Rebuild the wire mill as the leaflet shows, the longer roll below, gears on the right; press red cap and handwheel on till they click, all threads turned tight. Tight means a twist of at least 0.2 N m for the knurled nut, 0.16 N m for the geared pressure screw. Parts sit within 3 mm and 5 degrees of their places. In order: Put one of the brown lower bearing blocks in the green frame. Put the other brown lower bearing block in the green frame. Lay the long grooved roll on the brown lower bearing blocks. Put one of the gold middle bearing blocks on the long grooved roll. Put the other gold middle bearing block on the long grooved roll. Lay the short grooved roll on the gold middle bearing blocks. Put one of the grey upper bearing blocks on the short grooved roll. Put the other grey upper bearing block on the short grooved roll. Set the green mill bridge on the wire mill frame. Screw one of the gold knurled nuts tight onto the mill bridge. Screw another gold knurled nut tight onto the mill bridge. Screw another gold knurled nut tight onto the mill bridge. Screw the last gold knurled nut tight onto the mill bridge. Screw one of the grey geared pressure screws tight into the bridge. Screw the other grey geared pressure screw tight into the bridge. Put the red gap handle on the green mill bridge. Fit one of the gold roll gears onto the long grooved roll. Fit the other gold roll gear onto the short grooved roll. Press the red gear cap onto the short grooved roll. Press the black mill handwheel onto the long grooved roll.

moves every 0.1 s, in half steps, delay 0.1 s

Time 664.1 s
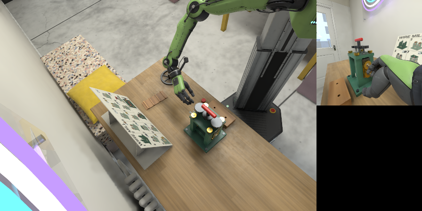C559 R513736393558573463479470407043t515518624i524576625m506576625r490541566e524660469

R506514515525472534500
R509520511523470535500
R518530511519472537500
R529540511516474539500
R541546515509482536500
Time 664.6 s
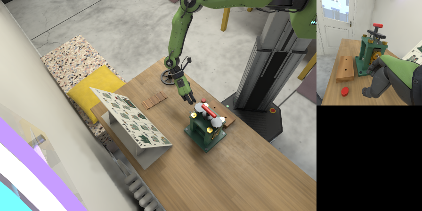C559 R514742398535594494511490401043t515518624i524576625m506576625r490541566e516643460

R551546517503488533500
R561540518501494530500
R563530517499498526500
R551518512498502520500
R535510508498502513500
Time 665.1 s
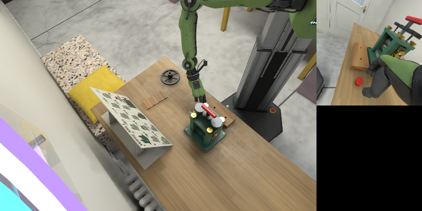C559 R527754403506600501523499403043t515518624i524576625m506576625r490541566e518645464

R517504502
R504500500
hold
hold
hold
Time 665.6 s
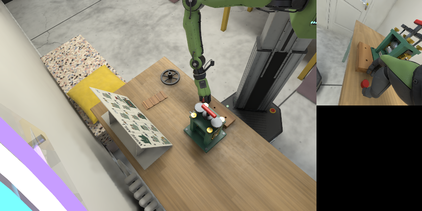C559 R532755403500600500522500402043t515518624i524576625m506576625r490541566e520647468

R501490502e500490500
R500476500e500476500
R500466500e500466500
R500470500e500470500
hold
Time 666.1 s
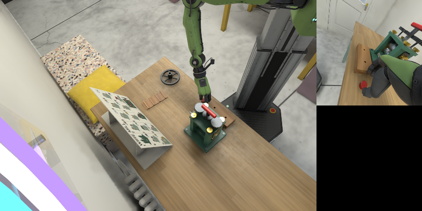C559 R532751403500600500522500402043t515518624i524576625m506576625r490541566e520643468

hold
hold
hold
hold
R500502500500508500500t500503500i500496500m500496500
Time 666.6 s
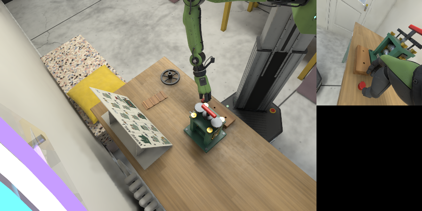C559 R532749404500600500522500402043t515518624i524576625m506576625r490541566e520641468

R498506501501518502500t500505500i500497500m500498500
R498510501499524503500t500503500i500497500m500497500
R498512501498528501500t500505499i500497499m500498499
R498512501500530500500t501511498i499493499m500494499r500500497
R500512500500530500500t500499500i500501500m500500501r500500501
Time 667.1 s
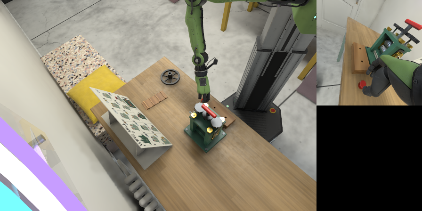C559 R531751404500600500506500400035t515523624i524572625m506573625r490541566e523646473

R502512499500530500500m500501501
R503514501500530500500
R501514502500530500500t500497501i500501500
R500516500500528500500
R500520500498528501500
